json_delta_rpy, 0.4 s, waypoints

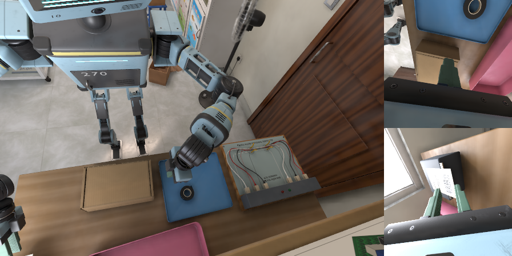R 687 -313 106, 74 0 -67, -67 1 -74, 28. L 567 183 187, -1 -25 -97, 100 -5 1, 0. Base. Camera 750 85 860, -45 29 -84, 25 95 19

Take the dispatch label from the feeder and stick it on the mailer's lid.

{"right": {"position": {"x": 21.5, "y": -0.6, "z": -22.0}, "rotation": {"roll": -0.2, "pitch": 0.2, "yaw": -0.2}}, "left": {"position": {"x": -0.7, "y": 0.0, "z": -0.1}, "rotation": {"roll": -0.1, "pitch": -0.3, "yaw": 0.3}}, "base": {"forward": -0.1, "left": -0.1, "turn_left": 0.0}}
